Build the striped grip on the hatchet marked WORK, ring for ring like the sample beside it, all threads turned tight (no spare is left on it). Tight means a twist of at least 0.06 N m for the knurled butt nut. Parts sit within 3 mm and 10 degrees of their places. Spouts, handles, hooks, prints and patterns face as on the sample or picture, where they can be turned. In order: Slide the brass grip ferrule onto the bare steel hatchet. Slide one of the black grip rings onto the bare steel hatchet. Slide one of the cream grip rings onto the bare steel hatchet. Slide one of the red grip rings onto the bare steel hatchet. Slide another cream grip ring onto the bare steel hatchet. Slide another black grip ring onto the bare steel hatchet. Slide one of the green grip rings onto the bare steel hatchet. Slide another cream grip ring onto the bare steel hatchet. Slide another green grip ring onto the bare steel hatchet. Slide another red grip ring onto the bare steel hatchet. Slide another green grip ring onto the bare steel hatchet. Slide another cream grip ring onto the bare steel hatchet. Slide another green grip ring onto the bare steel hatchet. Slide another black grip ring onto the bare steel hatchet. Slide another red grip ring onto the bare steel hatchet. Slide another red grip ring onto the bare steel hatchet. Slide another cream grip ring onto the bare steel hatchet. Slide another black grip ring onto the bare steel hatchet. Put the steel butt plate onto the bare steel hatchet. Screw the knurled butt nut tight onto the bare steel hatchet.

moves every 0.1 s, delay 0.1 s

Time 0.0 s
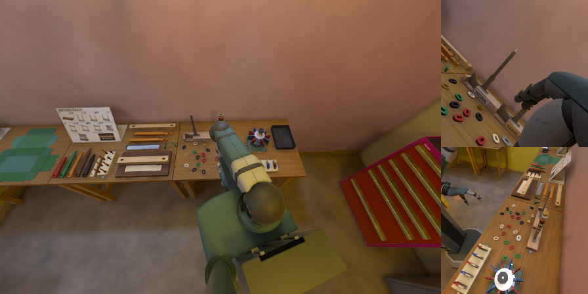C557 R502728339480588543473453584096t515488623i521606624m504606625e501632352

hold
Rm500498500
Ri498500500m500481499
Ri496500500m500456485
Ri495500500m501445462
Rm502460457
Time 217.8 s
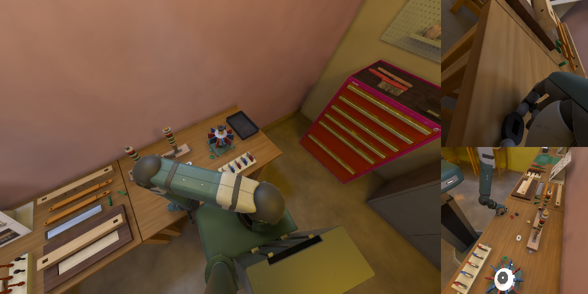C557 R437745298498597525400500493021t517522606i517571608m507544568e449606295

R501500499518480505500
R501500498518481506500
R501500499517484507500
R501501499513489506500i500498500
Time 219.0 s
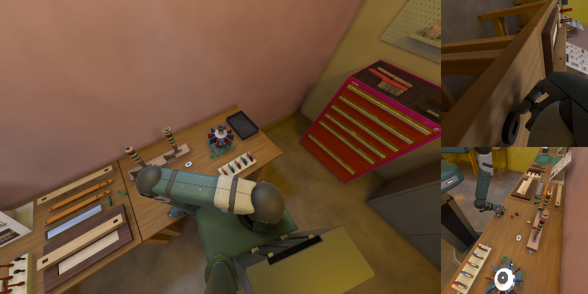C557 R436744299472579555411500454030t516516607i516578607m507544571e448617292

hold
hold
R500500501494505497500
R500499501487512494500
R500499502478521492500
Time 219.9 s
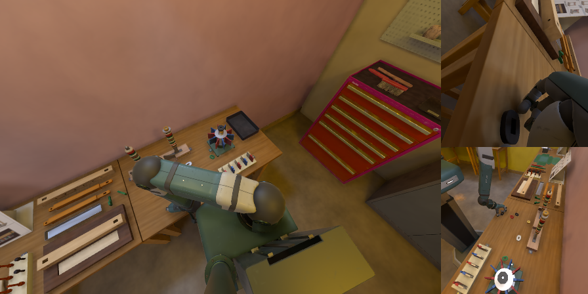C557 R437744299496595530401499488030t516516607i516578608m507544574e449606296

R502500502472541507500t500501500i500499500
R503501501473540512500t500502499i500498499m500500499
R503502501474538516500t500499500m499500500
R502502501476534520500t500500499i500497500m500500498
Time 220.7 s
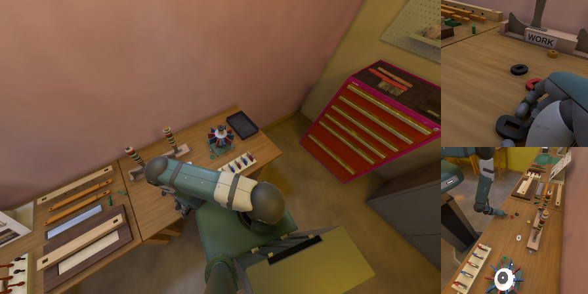C557 R437744297454583468444500583020t517522606i517570608m506544574e450620302

Ri500495500
R500500500500500501500t501503500i501495500
Rt501500500i500499500
Ri500498499m500500499
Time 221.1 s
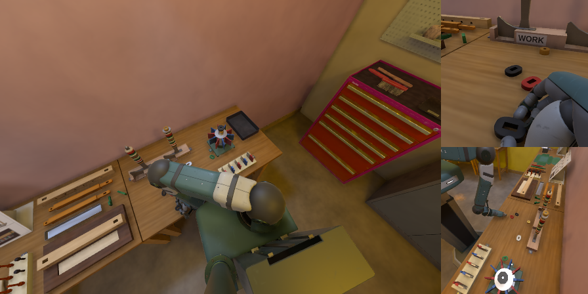C557 R437744297446577467449500586014t517525606i517565608m506544574e451624302

Rt499501499m500500497
Rt499503499i500497499
Rm500500497
R500500500501500499500m500500497
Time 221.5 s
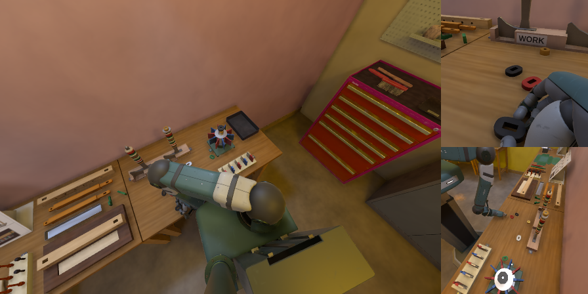C557 R437744297446577467449500586014t517525606i518564608m506544572e451624302

R500500500503497496500
R500500500506493491500
R499500500511487486500
R498501500514482483500
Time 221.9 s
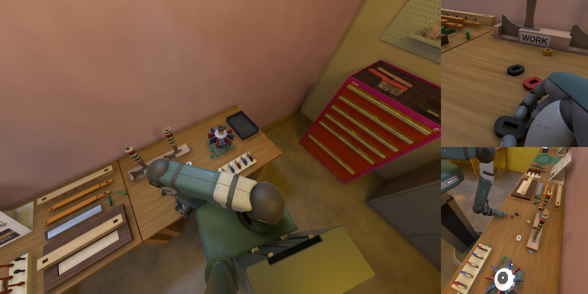C557 R437745297452582468444500583013t517526606i517565608m506544569e450621302

R498501500515479484500
R499501500514479486500
R500501500512483490500
R500499500508488493500
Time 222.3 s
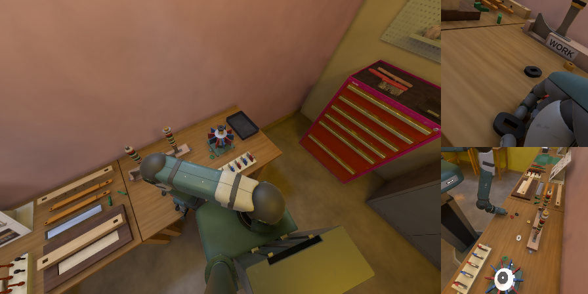C557 R438745297480595477423500564013t518526606i518564608m506544569e450611301

R498489501504494497500
R494476505501499499500
R486466517499504501500
R477462528498508501500
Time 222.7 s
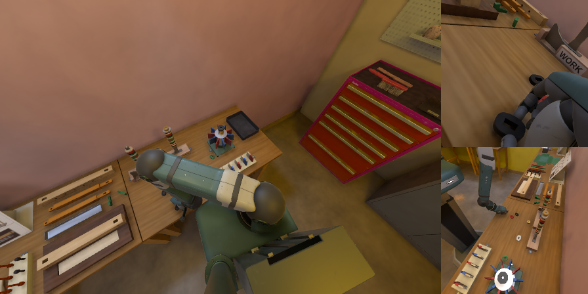C557 R437740299489598483417500556013t517527606i517565608m506544569e451603301

R472460535498509501500
R471459537498509502500
R471459537498509502500
R471460537498509502500
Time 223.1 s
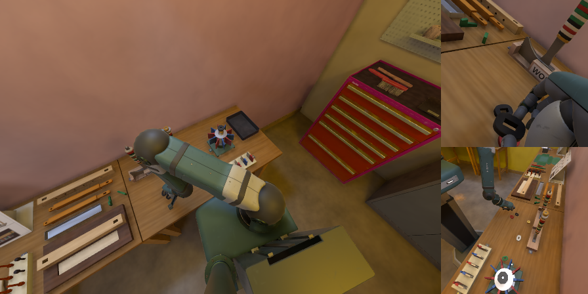C557 R428726310485597482423500564013t517527606i517565608m506544569e457585306

R471460537498508502500
R471459537499507502500
R471459537499507502500
R471459537499507502500
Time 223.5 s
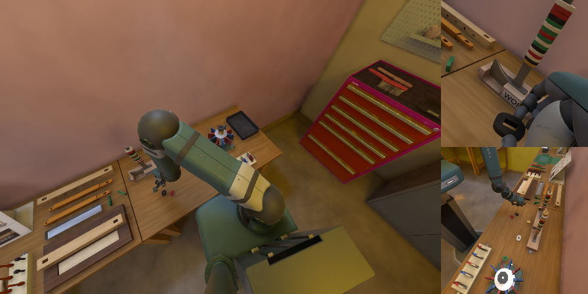C557 R414706327480596481433500574013t517527606i517565608m506544569e465571308

R471459537499507502500
R471459538499506502500
R471460537499506502500
R472460537499506502500
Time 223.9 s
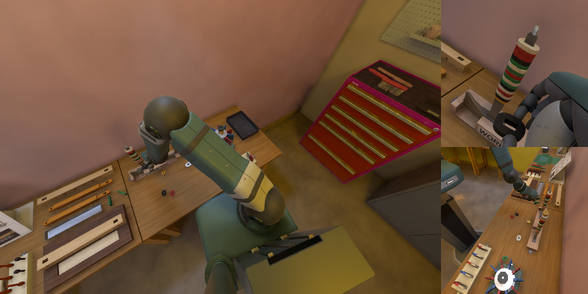C557 R401689343475595482440500580013t517527606i517565608m506544569e471564309

R473461536499506502500
R473462534499505502500
R479470527499504502500
R485479520499503501500
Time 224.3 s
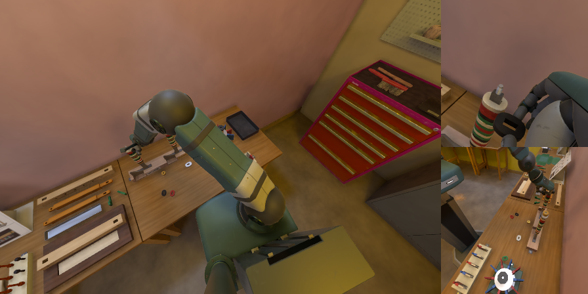C557 R389672358471594482447500585013t517527606i517565608m506544569e474562311

R492488511
hold
R500499500501500501500
R501500500
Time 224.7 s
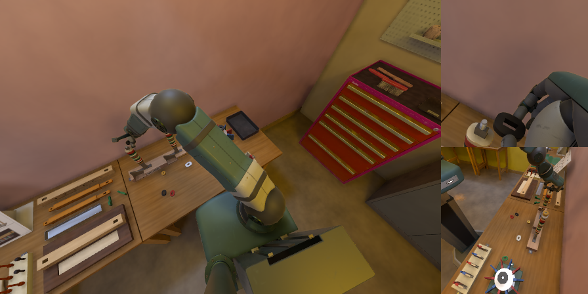C557 R385667363470594481449501586013t517527606i517565608m506544569e475562312

hold
R499501499
R494501496500498499500
R488501492500497499500
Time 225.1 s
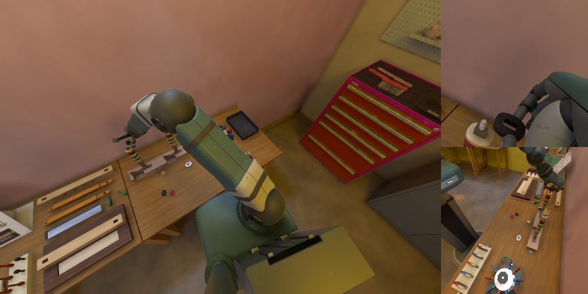C557 R385667363469593482449500586013t517527606i517565608m506544569e474562312

R485501490501496499500
R486502491501496499500
R492502495
R497502498
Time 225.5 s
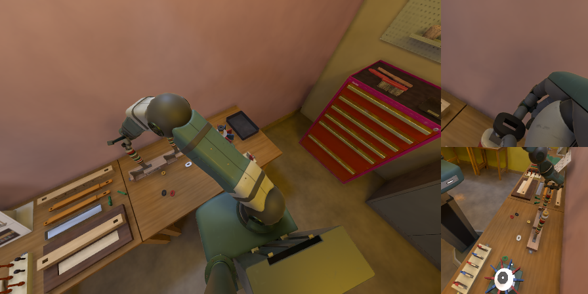C557 R379667360472594481444500583013t517527606i517565608m506544569e472564311

R499503499
R500503499
R500504500
R500506500
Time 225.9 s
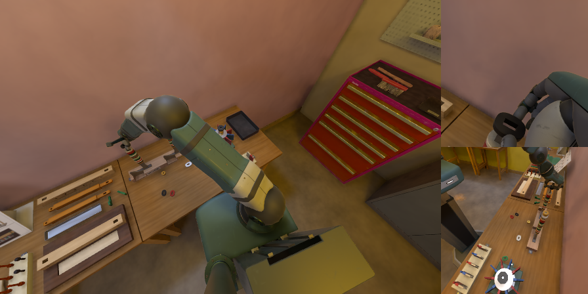C557 R378668359472594481444500583013t517527606i517565608m506544569e471565311

R501508500
R501510500
R500510500
R500510500
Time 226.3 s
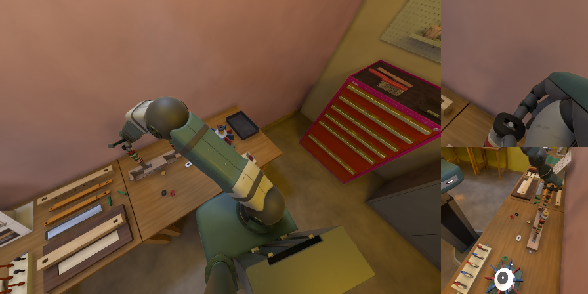C557 R379672359472594481444500583013t517527606i517565608m506544569e470567312

R500511500
R500511500
R500507500
hold
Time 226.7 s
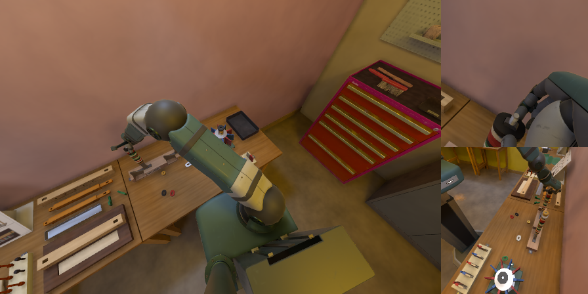C557 R378676359472594481444500583013t517527606i517565608m506544569e469570312

hold
Rt499500500i501498499
R500500500500499499500t499500500i500499500
R500500500501498499500t500498500i500502500
